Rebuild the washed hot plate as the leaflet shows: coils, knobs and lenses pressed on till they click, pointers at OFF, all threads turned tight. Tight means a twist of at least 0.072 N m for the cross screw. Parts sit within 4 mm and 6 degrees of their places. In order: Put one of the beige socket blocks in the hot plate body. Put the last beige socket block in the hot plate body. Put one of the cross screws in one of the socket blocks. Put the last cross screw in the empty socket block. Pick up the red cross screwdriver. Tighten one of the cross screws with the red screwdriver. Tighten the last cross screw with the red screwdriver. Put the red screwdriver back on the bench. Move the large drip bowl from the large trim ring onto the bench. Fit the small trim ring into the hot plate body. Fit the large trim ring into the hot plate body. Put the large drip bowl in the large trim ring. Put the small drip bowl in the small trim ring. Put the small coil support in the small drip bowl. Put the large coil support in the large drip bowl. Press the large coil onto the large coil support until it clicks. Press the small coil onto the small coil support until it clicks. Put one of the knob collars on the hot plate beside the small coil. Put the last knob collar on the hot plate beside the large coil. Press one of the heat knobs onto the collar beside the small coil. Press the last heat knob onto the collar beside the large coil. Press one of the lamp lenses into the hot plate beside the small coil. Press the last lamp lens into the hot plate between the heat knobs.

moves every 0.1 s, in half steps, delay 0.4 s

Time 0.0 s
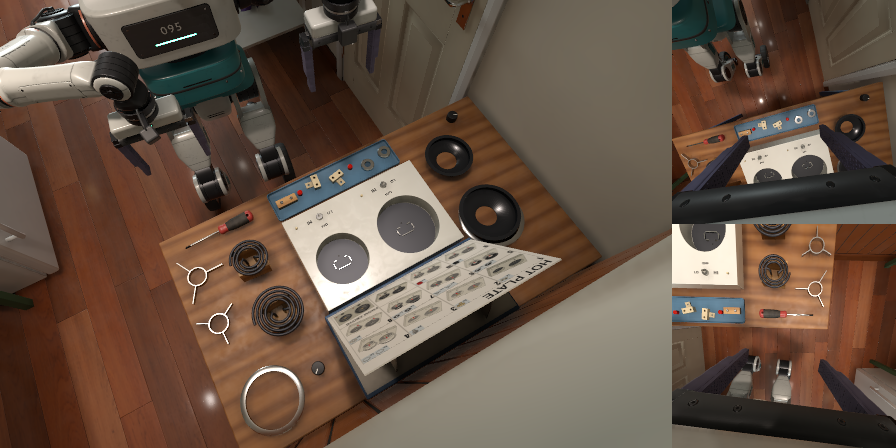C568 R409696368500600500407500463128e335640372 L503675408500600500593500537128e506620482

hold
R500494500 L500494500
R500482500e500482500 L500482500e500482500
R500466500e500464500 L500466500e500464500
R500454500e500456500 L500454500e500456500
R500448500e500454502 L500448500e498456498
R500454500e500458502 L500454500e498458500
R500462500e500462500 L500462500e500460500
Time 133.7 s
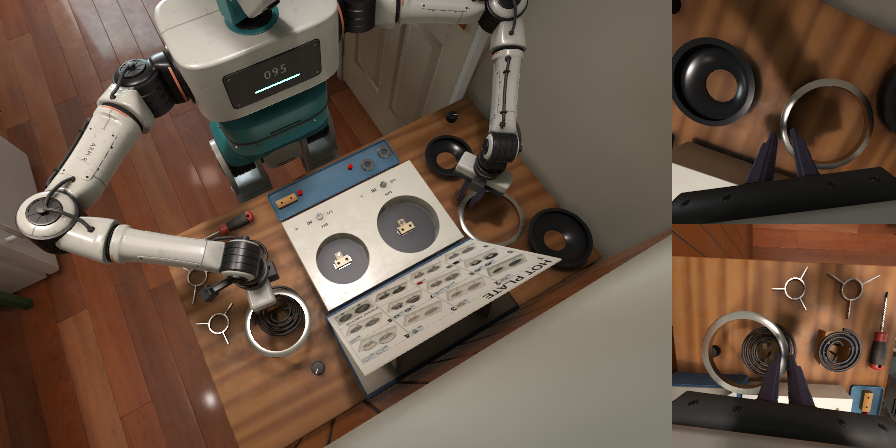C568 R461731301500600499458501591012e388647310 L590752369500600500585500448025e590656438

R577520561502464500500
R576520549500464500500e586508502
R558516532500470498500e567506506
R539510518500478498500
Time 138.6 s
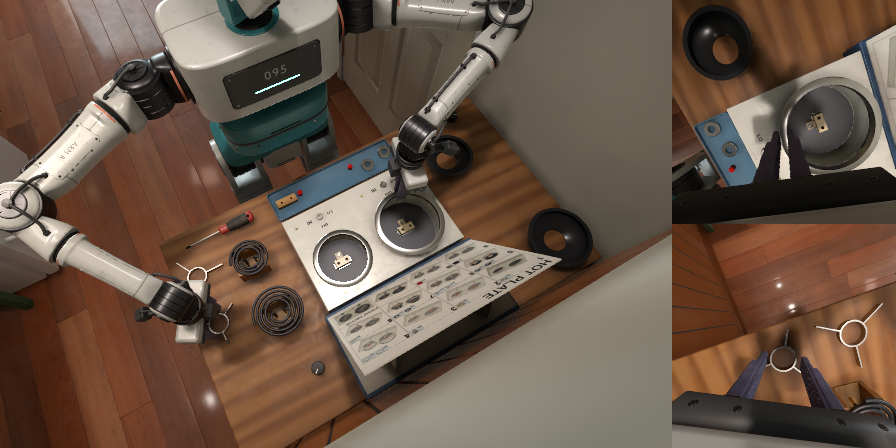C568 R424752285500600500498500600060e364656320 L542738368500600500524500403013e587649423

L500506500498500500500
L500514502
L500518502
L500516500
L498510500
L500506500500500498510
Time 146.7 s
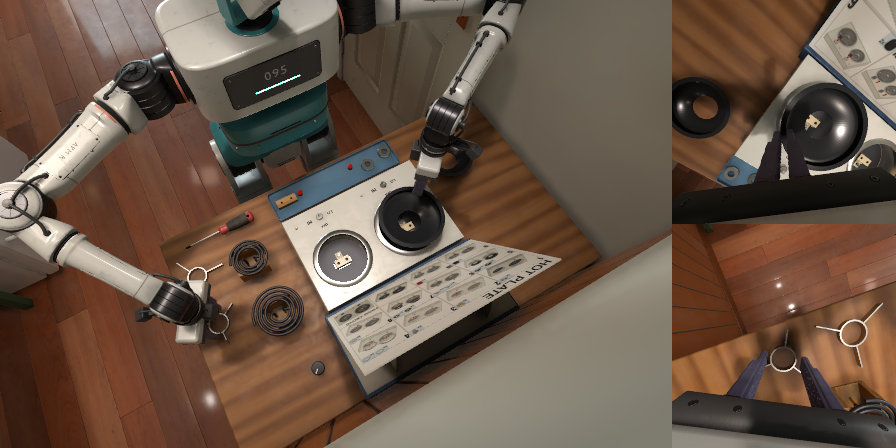C568 R424752285500600500498500600060e364656319 L553732367497599490473490404011e589649438

L500510500500500500510
L500502500500500500505
hold
hold
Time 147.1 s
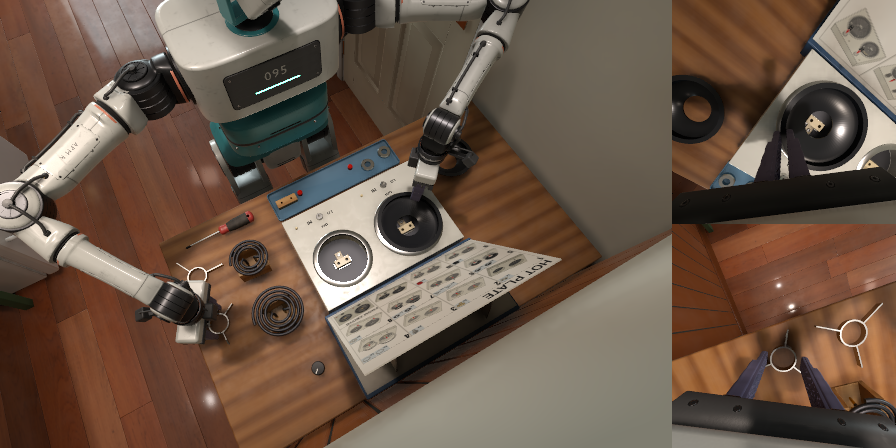C568 R424752285500600500498500600060e364656319 L553740366497599490473490404011e590652436

hold
hold
hold
L500494500
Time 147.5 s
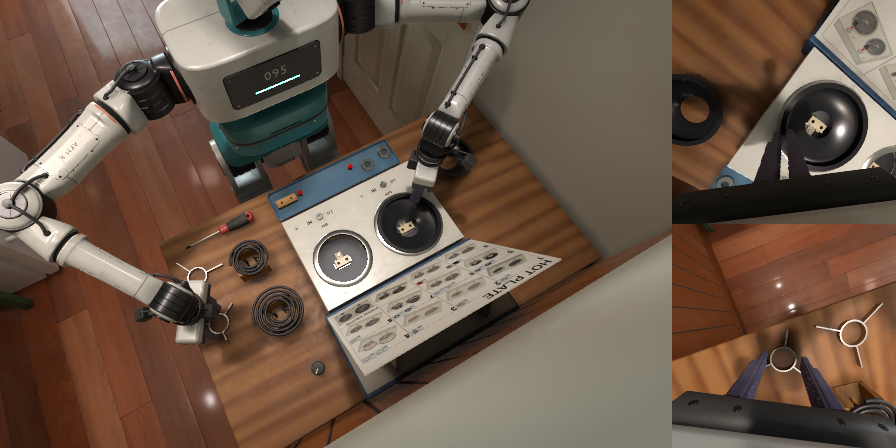C568 R424752285500600500498500600060e364656319 L553741366497599490472490404011e590652436

L502488502500500500503
L515482513502496500500
L532478526504490499505
L554488542506484499500
L571502552506484499505e498502566
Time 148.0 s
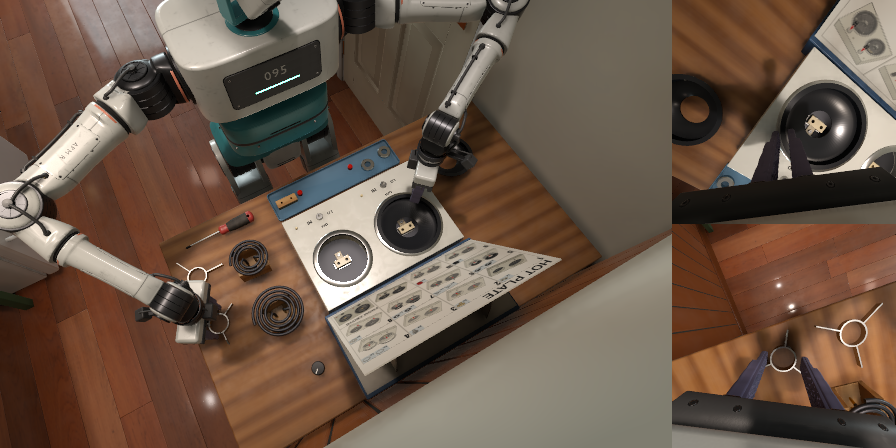C568 R424752285500600500498500600060e364656319 L553740366497599490473490404016e590652436

L576514557508484498500
L573522556508484498500
L569530553508484498500
L559534545506486499500
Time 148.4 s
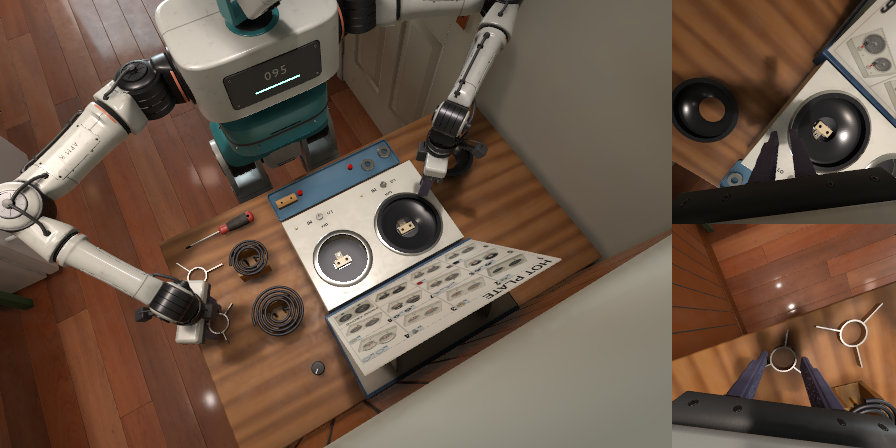C568 R424752285500600500498500600060e364656319 L562737373498600493481493402022e590652448

L539532530504488499500
L522526516503492497500
L510516506
hold
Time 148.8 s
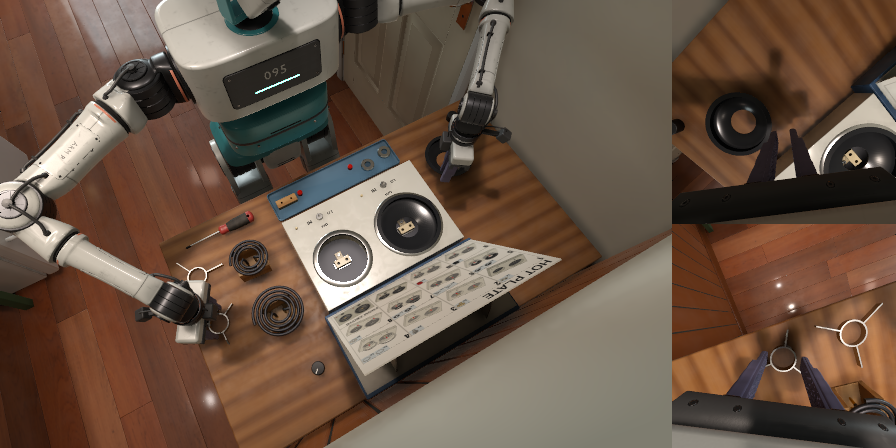C568 R424752285500600500498500600060e364656319 L576741384499600497491497400022e588654457

hold
L500500500
hold
hold
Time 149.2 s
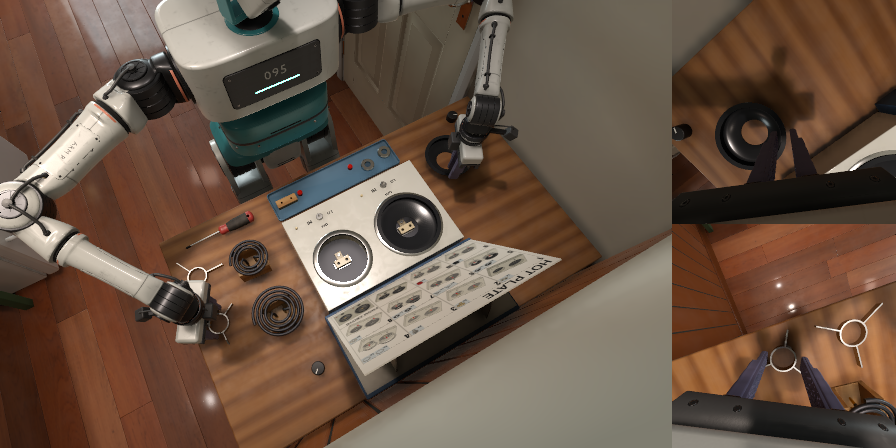C568 R424752285500600500498500600060e364656319 L582747388500600500498500400022e588656460

L500510500
L498518502
L498520502
L500516500
L500510498
L500504500
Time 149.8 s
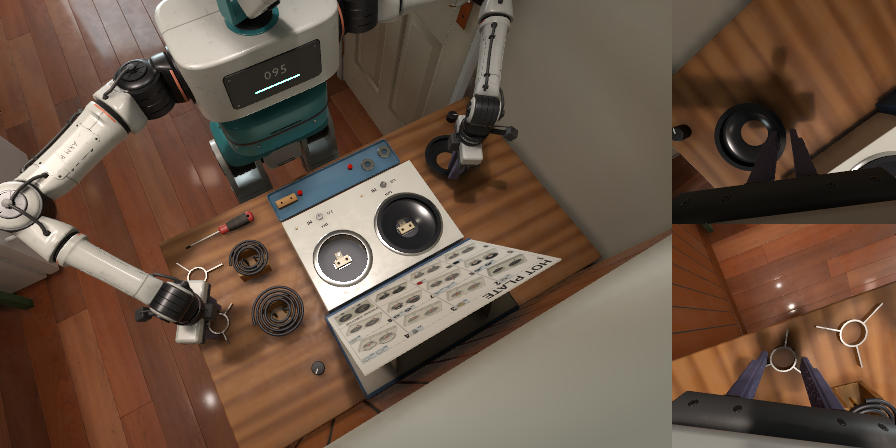C568 R424752285500600500498500600060e364656319 L582748388500600500497500400022e588656459

hold
L500500500500498500478
hold
hold
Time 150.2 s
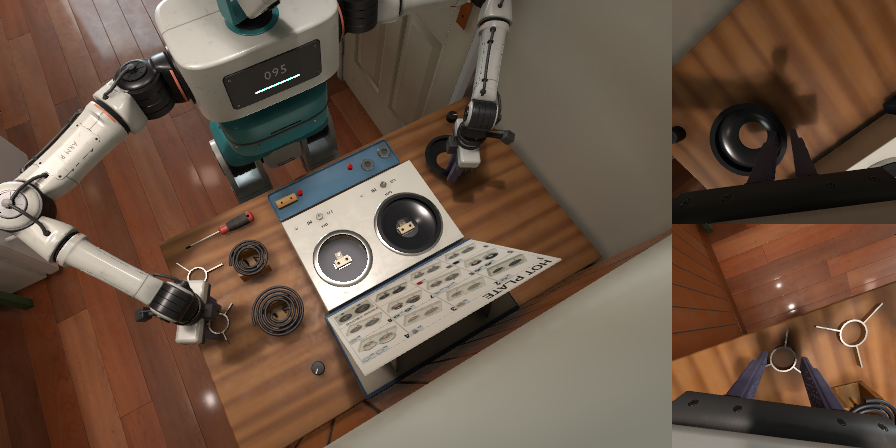C568 R424752285500600500498500600060e364656319 L581751389500600500497500400022e588656458

hold
hold
hold
L500498500
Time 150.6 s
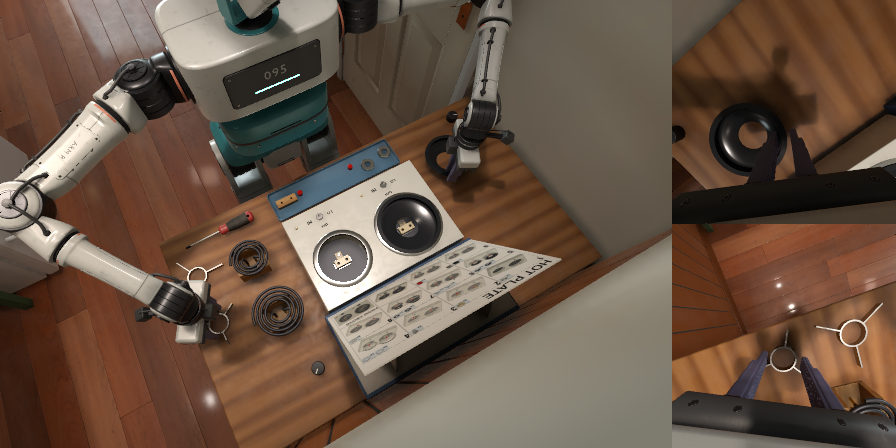C568 R424752285500600500498500600060e364656319 L582752389500600500498500400022e588656458

L500486500
L498470498
L492448491500498500500
L484430481500492500500
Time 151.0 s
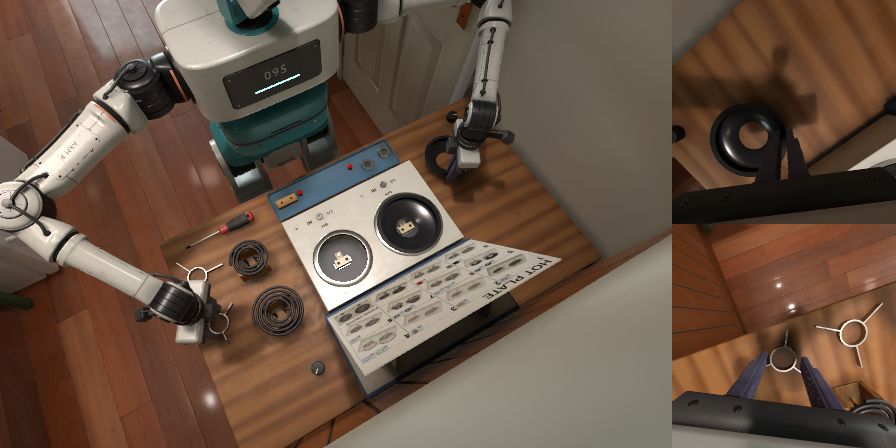C568 R424752285500600500498500600060e364656319 L582752389500600500498500400010e588656458

L468426464500490502500e504474471
L454434447502488502500
L443450435502488500500
L436464430500488500500
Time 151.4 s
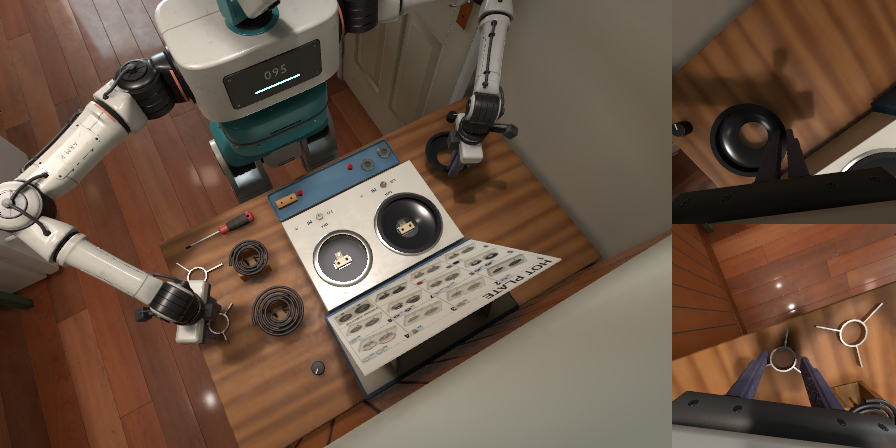C568 R424752285500600500498500600060e364656319 L580743387500600499500499400010e588656460

L433472427498486500500
L433480425500486500500
L433488425500488502500e485480403
L432492423498488502500e477480405
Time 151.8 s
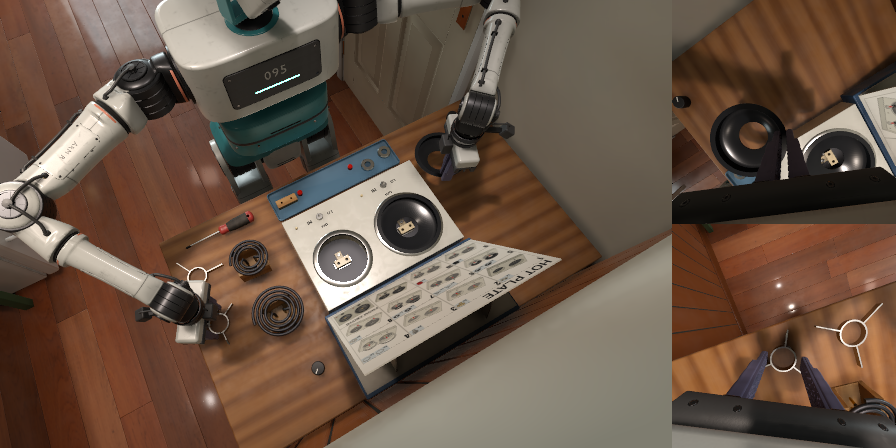C568 R424752285500600500499500600060e364656319 L570730375500600500509500400010e589650449

L432494423498488500500e471488406
L430496423500488500500e463490404
L430498423500488500500
L431502425498488500500
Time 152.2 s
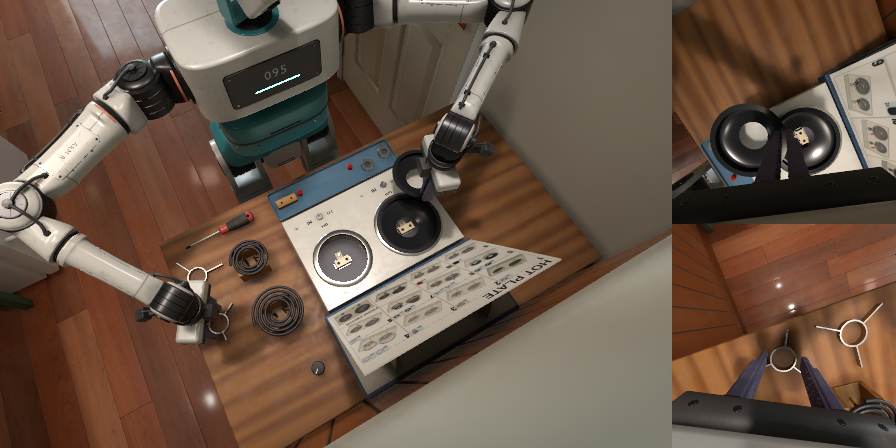C568 R424752285500600500498500600060e364656319 L555726358500600500519500402010e588645427

L433506425498488500500
L434506422498488500500
L433510425500488500500e435504426
L433512425498488500500
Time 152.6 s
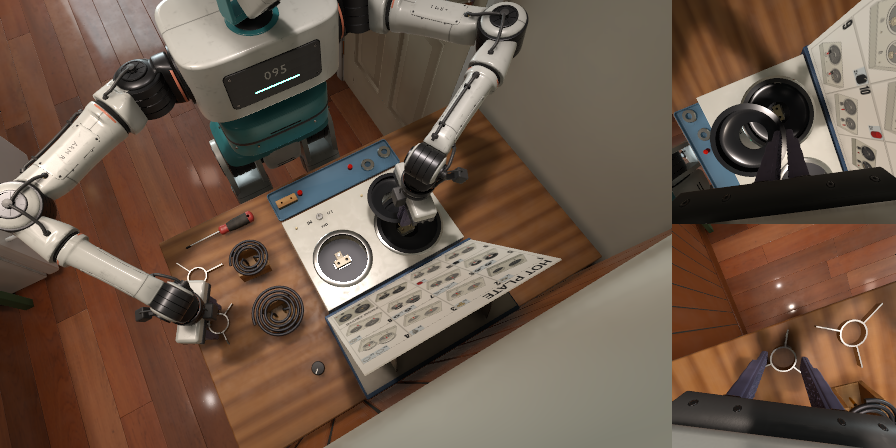C568 R424752285500600500498500600060e364656319 L539725341500600501528501404010e580643406

L435514426498486500500
L441516433498486500500
L456514448498488500500
L472514467498490500500
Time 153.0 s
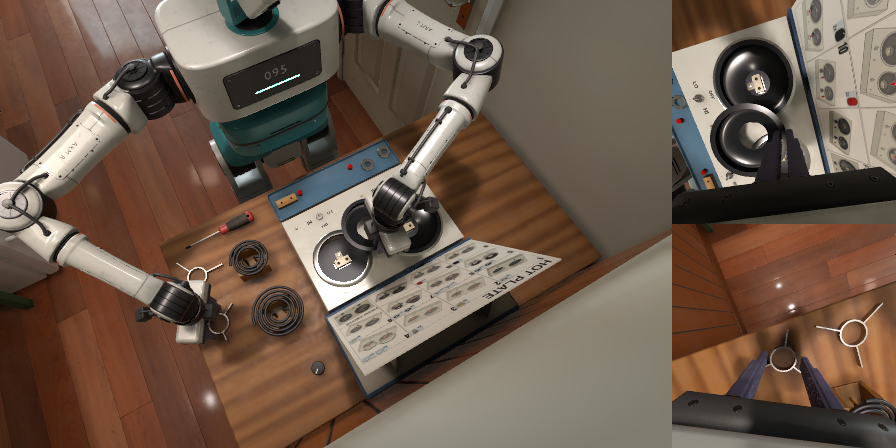C568 R424752285500600500498500600060e364656319 L525727324500600501537501407010e567645387

L488508484
L497502495500498500500
hold
hold
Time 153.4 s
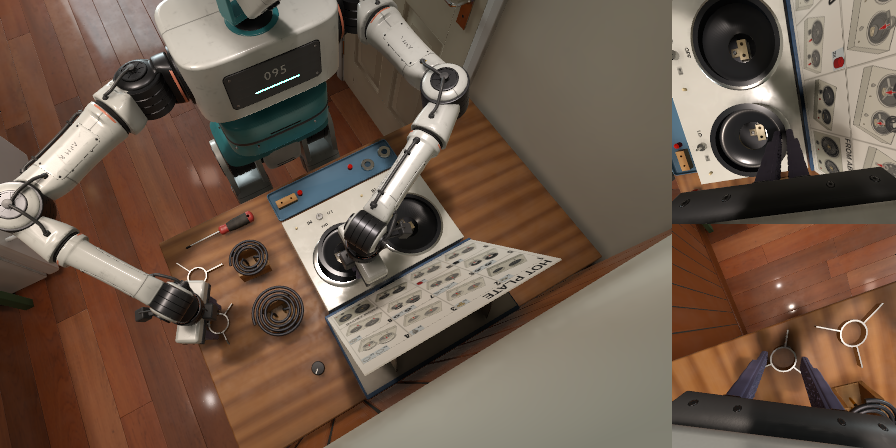C568 R424752285500600500498500600060e364656319 L512731310500600500547500412010e550650374

hold
R500510500 L500516502
R500520498 L500534502502500500500e493510495
R500526498 L500542502
R500526500 L498540500
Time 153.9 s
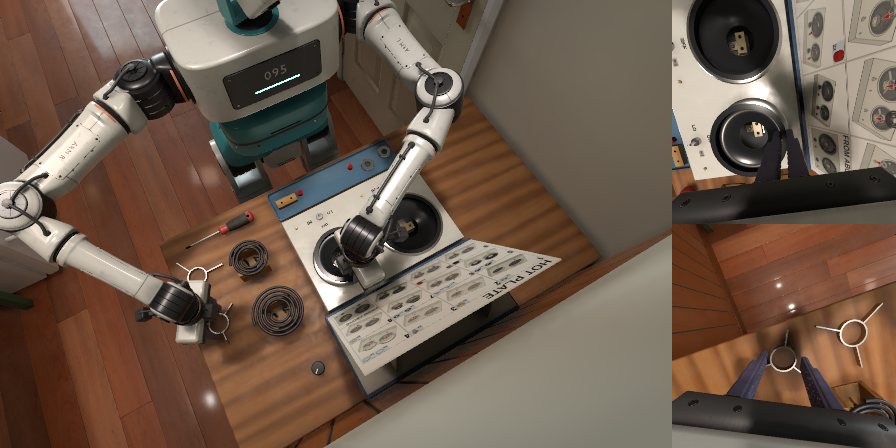C568 R424752285500600500498500600060e364656319 L512732310500600500548500412010e549650374

R500518502 L500526502
R502506500 L500508500
L500502500
R500500500500500500460 L500502500500500500510
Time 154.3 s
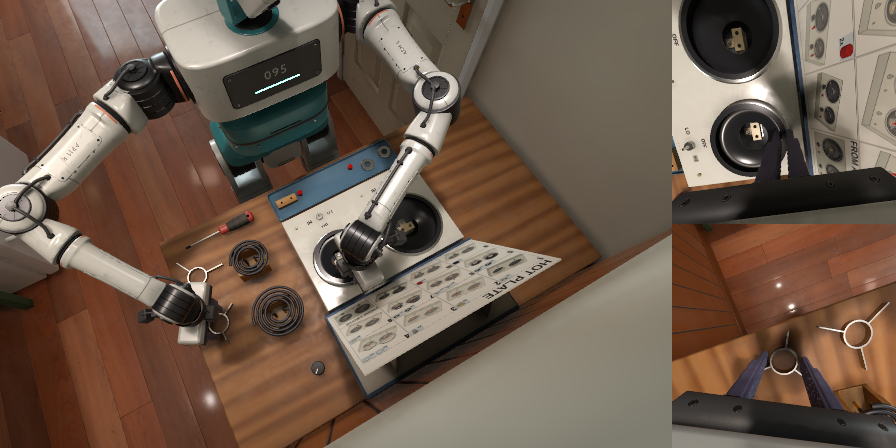C568 R424755284500600500498500600060e365657319 L512737310500600501548501412010e548653373

R500500500500500500460 L500500500500500500506
R500500500500500500460
R500500500500500500460
R500498500500500500490 L500498500
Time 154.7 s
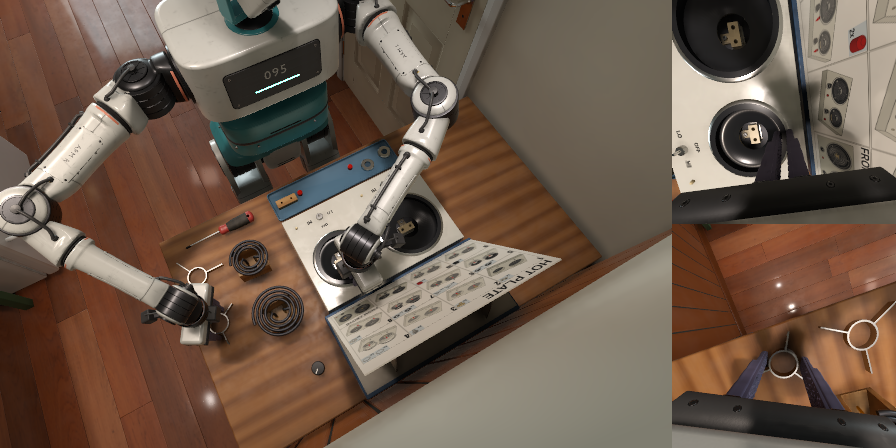C568 R424758285500600500498500600060e366658318 L512741310500600501548500412010e548655373

R500486500500500500490 L500494500
R502470500500500500490 L503486503500502500509
R509444504 L519472520500512500500
R523424511 L539462537500524500515
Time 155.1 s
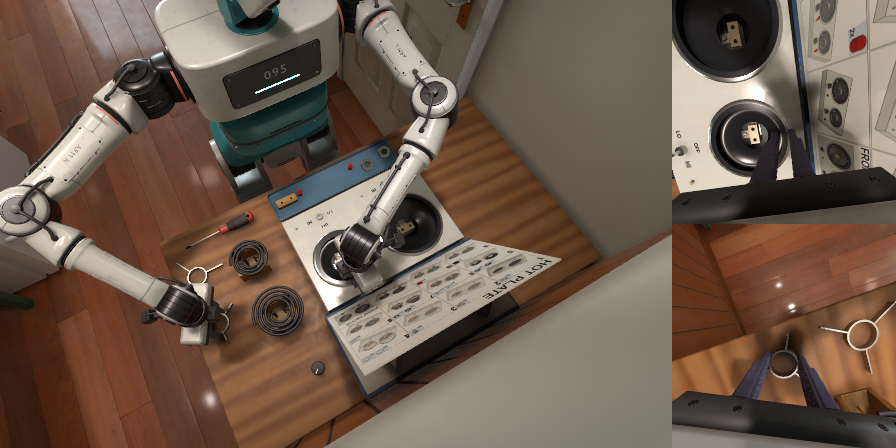C568 R424758285500600500498500600051e366658318 L512741310500600500548500412016e548655373

R548422522 L561466554500530500500
R569434534e533472481 L576476569500530500507e579476561
R583450541500502500500e547472473 L582484574500528500500e580474575
R592466546 L582488576502528500505
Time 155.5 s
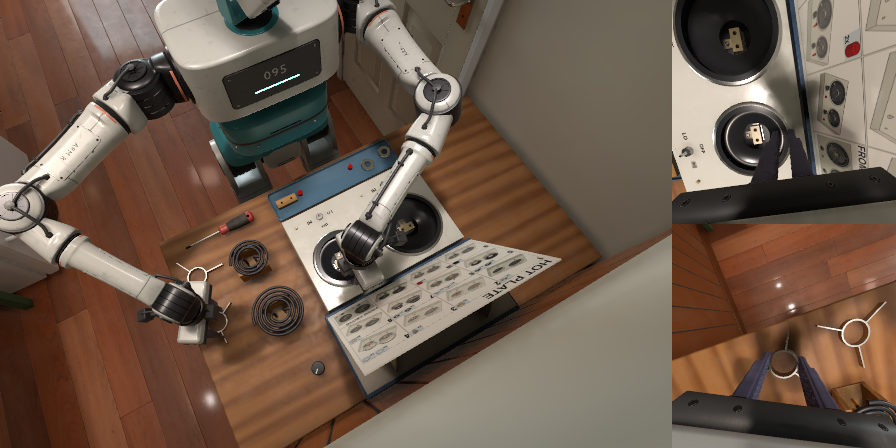C568 R425751285500600500498500600051e364656319 L513738312500600501545500411016e551653374

R596480547 L580490575502528500500
R596488549 L580494575502526502504
R598494548500502500500 L582496574502526500500e552494587
R598498546 L582496576502526500504e544492591
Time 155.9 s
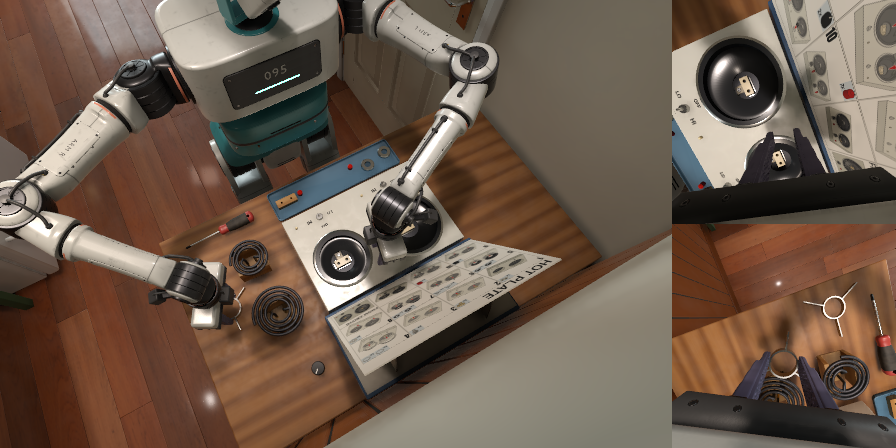C568 R439736292500600500499500600051e370650316 L529732326500600499524499403035e568647388

R596502547 L582496576502524500500
R596506547e590496491 L582498574502524500500
R598510546502502498500 L580498575502526500500
R598512546 L580498575500526500500
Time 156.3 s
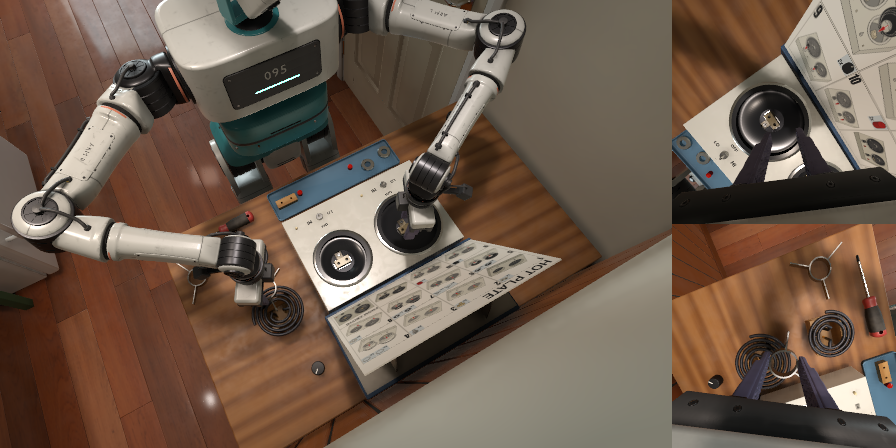C568 R460733303499600500500500600051e388648309 L546730343500600500503500400044e581646407

R594514545 L582500574500526500500
R587514543 L582500574502528500500
R566512533498502498500 L579500573502530498500
R544510523 L574500568502530498500
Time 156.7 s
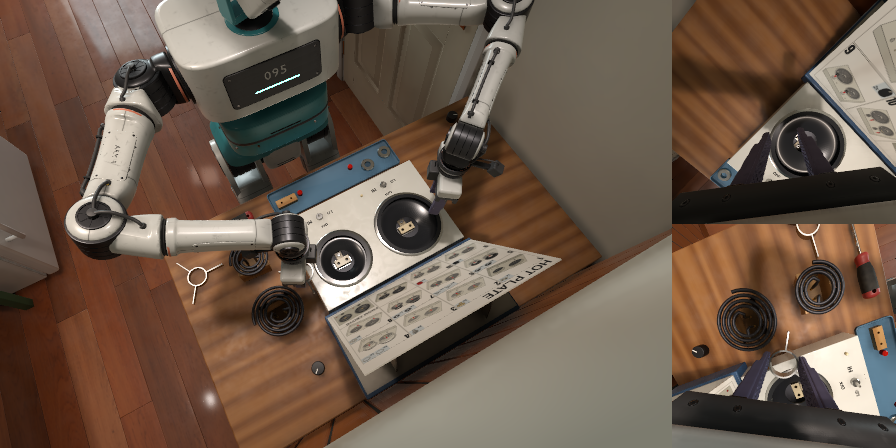C568 R482734313499600500501500600051e409648307 L564729359500600500484500401048e588647429

R523504511 L557500553500528500500
R509500502 L538500535500524500500
L518502517
L505500505502504498500
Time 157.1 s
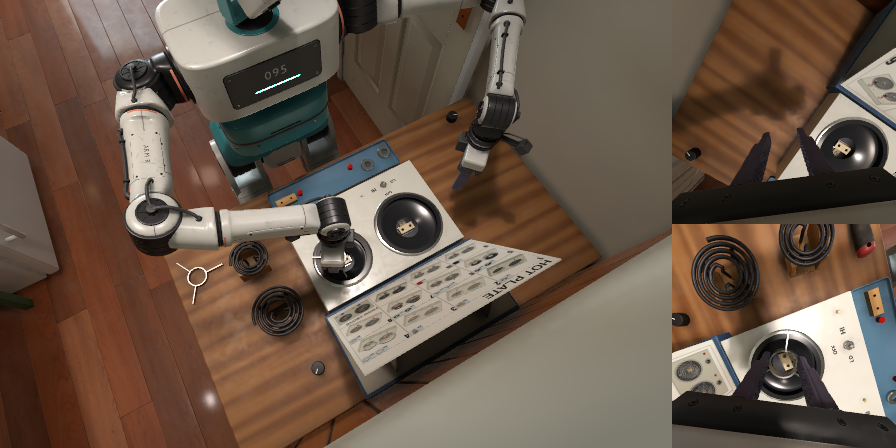C568 R500737322499600500502500600051e429651310 L582730376500600500463500407048e589651450

hold
hold
hold
R497500497 B499500502
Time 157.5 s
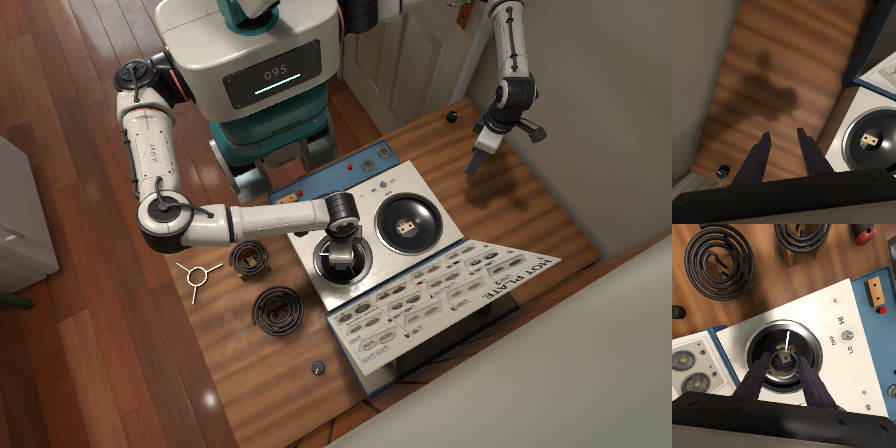C568 R503738324500600500502500600051e431652311 L591730385500600499448499414048e588653460

R498500492500502500500 L501500504 B498500504
R498500492 L502500510500498500500 B497500507
R497500488500502500500 L503500512 B495500511
R495500485500504500500 L503500512500496500500 B494500514
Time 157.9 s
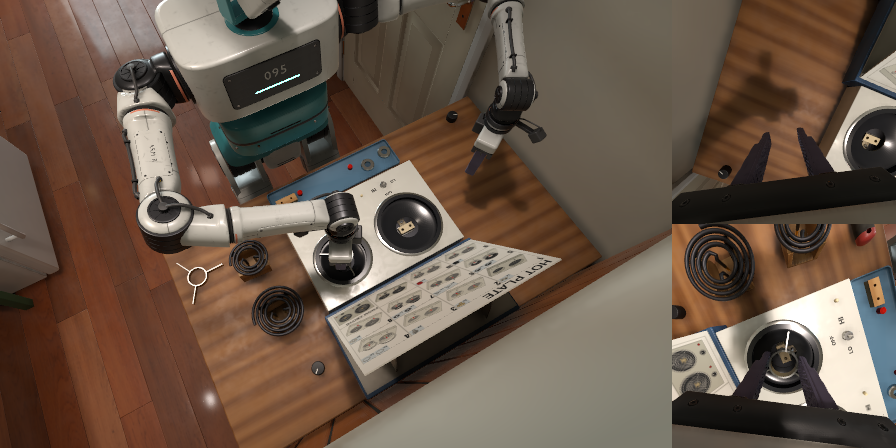C568 R503738324500600500502500600051e431652311 L591729385500600500448500415048e588653459

R492498481500504500500 L503500512 B493500516
R489500478500504500500 L503500512500498500500 B492500517
R486500474500506500500 L502500510 B492500519
R484500473500508500500 L502500508500498500500 B491500521
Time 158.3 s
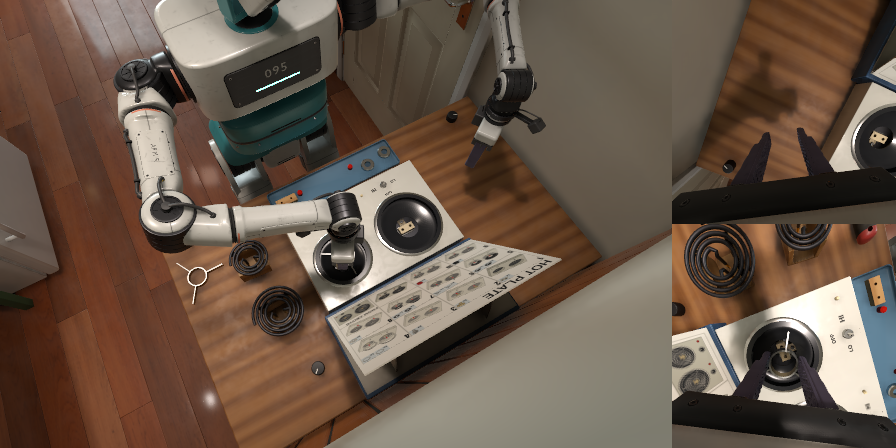C568 R504738324500600500501500600051e432652312 L592730392500600500451500413048e586653465

R485500470500508500500 L502500508 B490500522
R483500471500508500500 B490499522
R479500470500508500500 L501500504 B491499522
R479500468500508500500 B491500521
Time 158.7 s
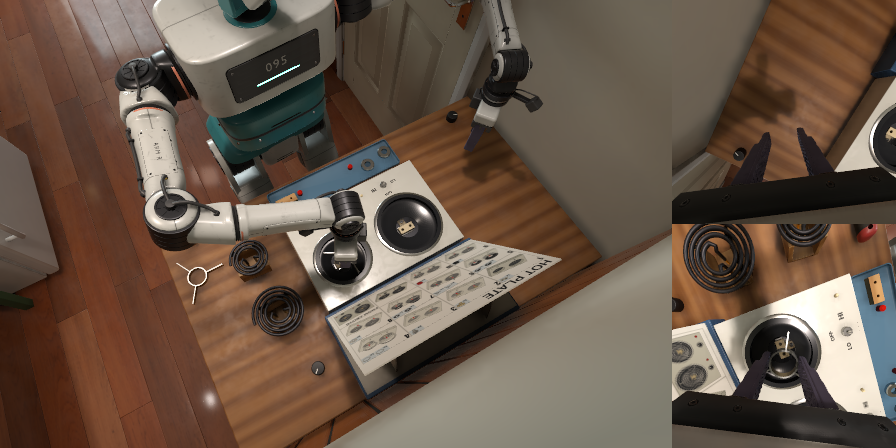C568 R506738325500600500500500600051e434652312 L592730405500600500458500409048e581654477

R479500468500508500500 B491500521
R480498472498508500500 L500500498 B491500520
R480500474498508500500e480492494 L499500496 B492500518
R480500474500508500500e480490494 L500500492 B493500515
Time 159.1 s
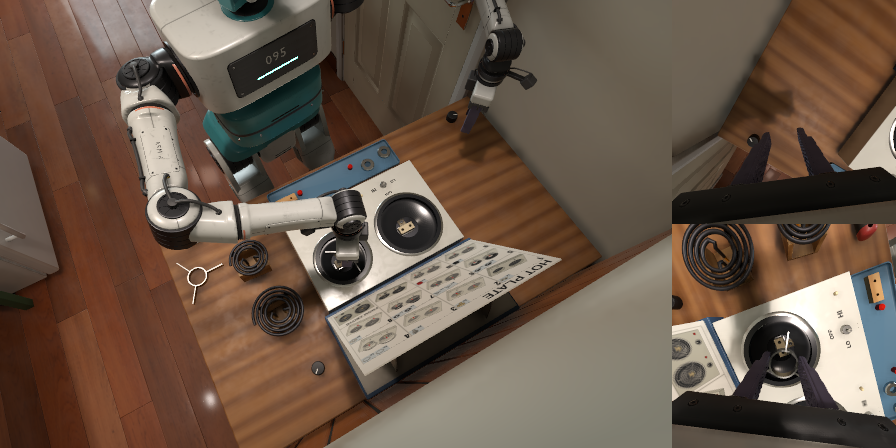C568 R506738326500600500499500600051e435652313 L591730419500600500465500406048e574654491

R481500478500506500500 L500500490500502500500 B494500513
R482500481500506500500 L500500490 B496500510
R483500485500506500500 L500500490500502500500e504490489 B497500507
R487500488 L499500486 B498500504
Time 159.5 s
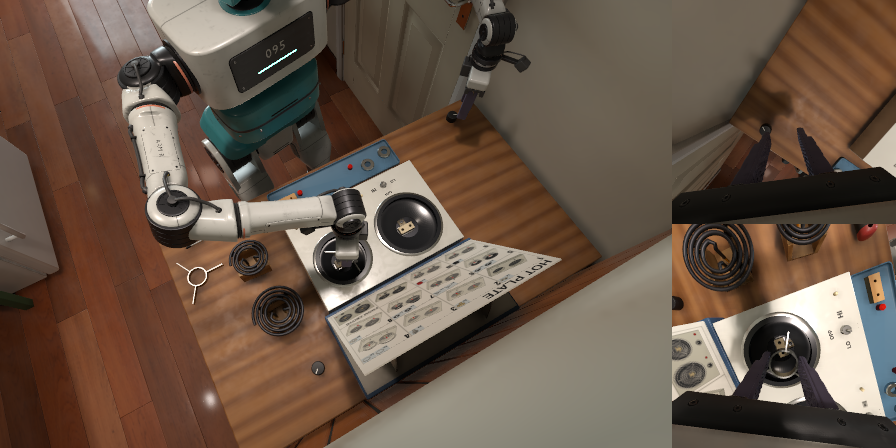C568 R506738326500600499500501600051e435651314 L589730430500600500470500405048e568654501

R488500492500502502500 L499500486500502500500
R490500494500502502500 L500500490
R493500495500502500500 L500500492500502500500
L499500494500502500500
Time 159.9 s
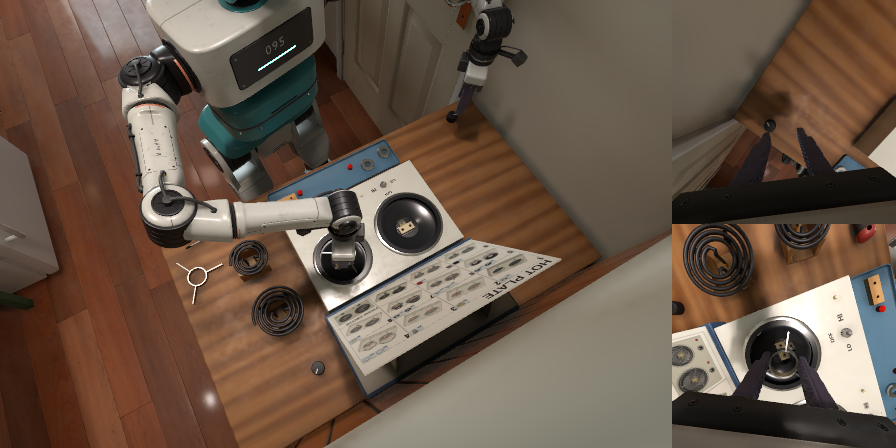C568 R504738325500600500501500600051e432650313 L588730433500600500472500404048e566653504

hold
hold
R500500500
hold
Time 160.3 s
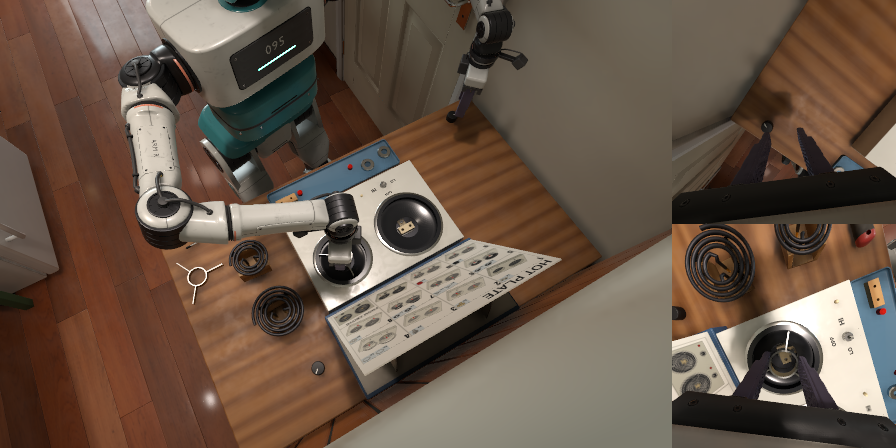C568 R502738324500600500502500600051e431650313 L588730431500600500470500405048e567652503

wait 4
R504504499
R506510501500500498500
R504520501
R500526500
R500520500
R500508500502500500510
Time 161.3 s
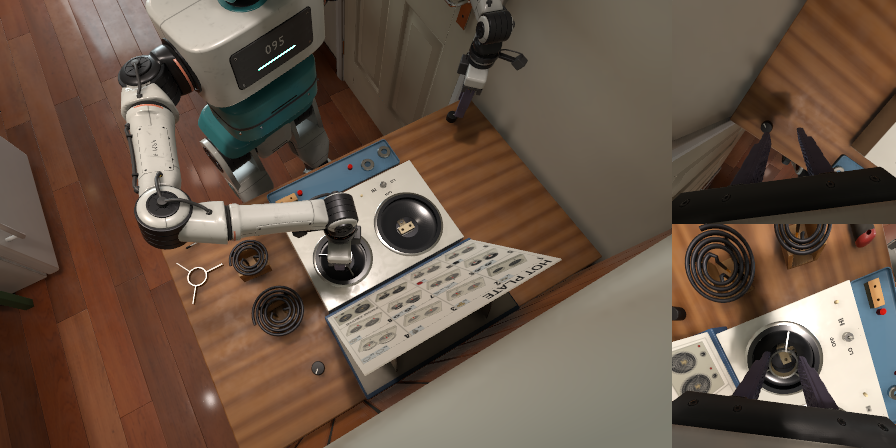C568 R503738324500600500502500600051e431650313 L588730431500600500470500405048e567652503

R500502500500500500506
hold
R500500500500500500500
R500498500 L496502499500502500500
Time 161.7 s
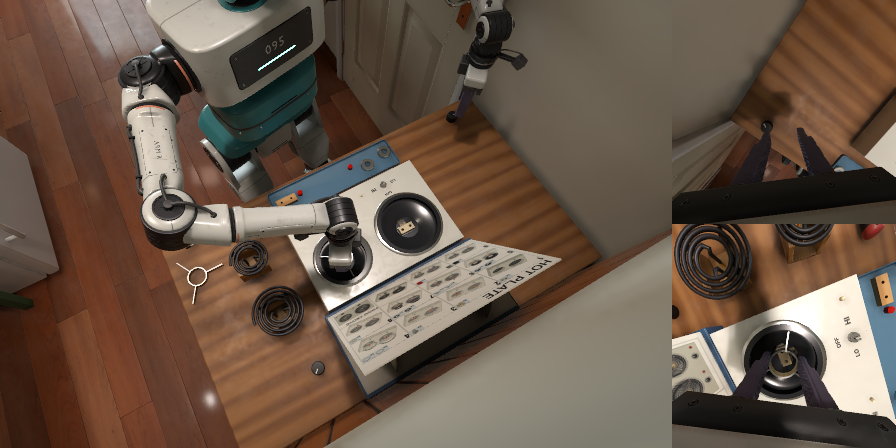C568 R503743324501600499502501600051e432653313 L588730431500600500470500405048e567652503

R500486500 L477508489500508500500
R496470499 L454516477500514500500
R475460499500506500500 L434522467500518500500
R450458496500512500500 L420528462500518500500
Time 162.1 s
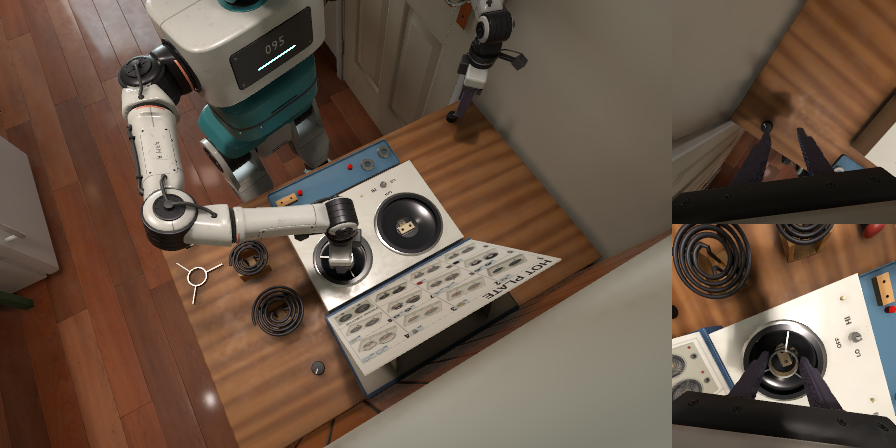C568 R503743324501600500502500600057e432653313 L588730431500600500470500405048e567652503

R423466494500516500503 L414528461500518500500
R404476492500516500500 L414528461500516500500e518496449
R394484492500516502500 L414528461500516502500e518498443
R392490493502516502500 L415528459498516502500e517500437
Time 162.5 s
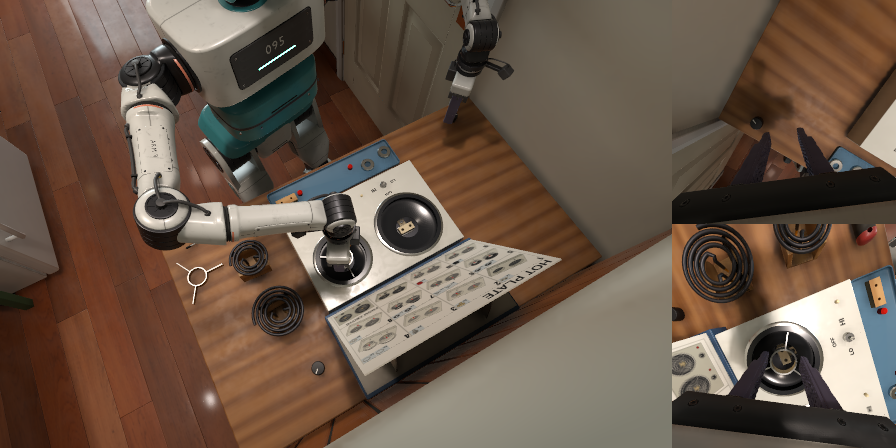C568 R501737324501600500504500600057e429650312 L578733426500600500461500408048e568652500

R394494492502514502500 L413530459498516500500e515504427
R394498490500514502500e394502519 L414530461500516500500e515506417
R392502491500514502500 L416530461500516502500e507514410
R394504492500514502500 L415528459498516502500e503512409
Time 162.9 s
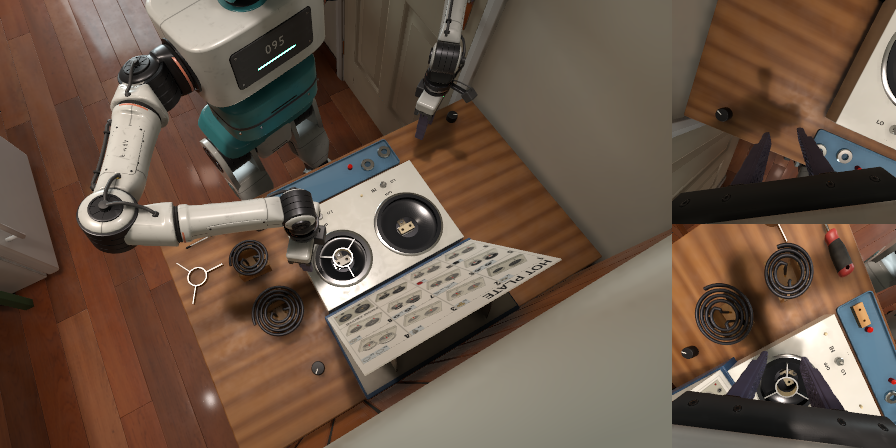C568 R478731322501600499518500598060e402647310 L557740416500600501448501415048e573652485

R394510492500514502500 L418528462498516500500
R394512492500512502500 L425524465498516500500
R394518492500512502500 L443520473500516500500
R396522492500514502500 L466512483500512500500
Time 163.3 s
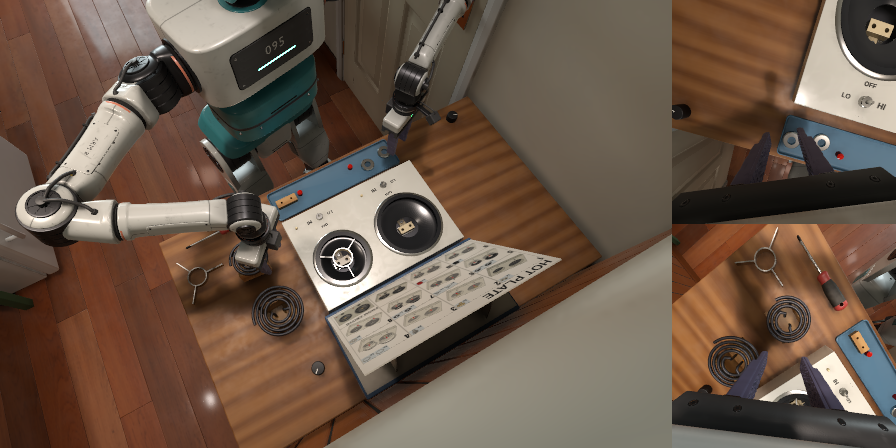C568 R458731320501600500527500596060e383648314 L541746408500600501439501421048e575654470

R398530493500516502500 L484506491498508502500
R402538492500514502500e433534580 L493502497
R412550492500514502500e448528571 L498500500500500500500
R427558493498514502500e465516555
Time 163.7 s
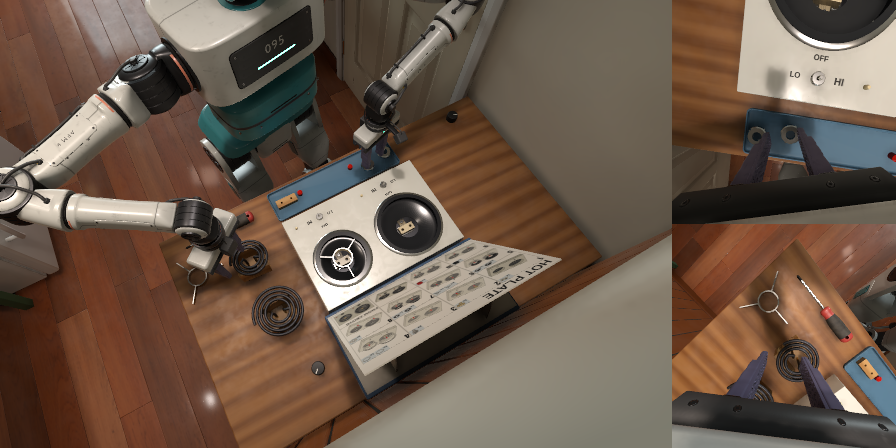C568 R431734318501600500538500593060e355656331 L524752401501600501429501430048e573658449

R454554496498510502500e484508528
R479542498500506502500e497502505
R494524499e501496496
R498510500500502500500
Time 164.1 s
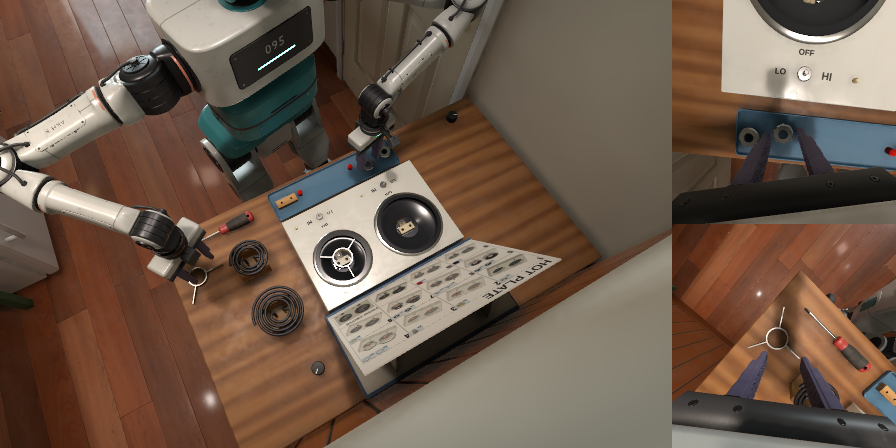C568 R413742316501600500547499588060e344661344 L522752400500600500428500431048e573659449

L500500500
hold
hold
R502508500
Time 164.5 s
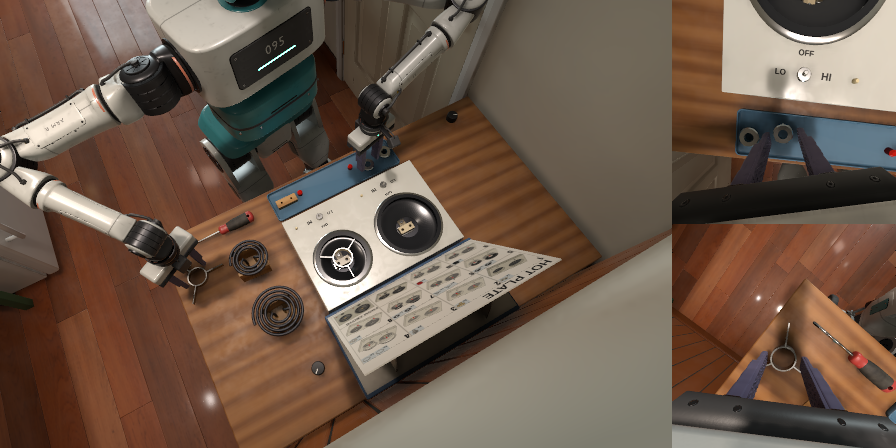C568 R406751316500600500551500586060e342662347 L522752400500600500428500431048e573659449

R502520498
R500526498
R500526500e511490483
R500516502500502500500
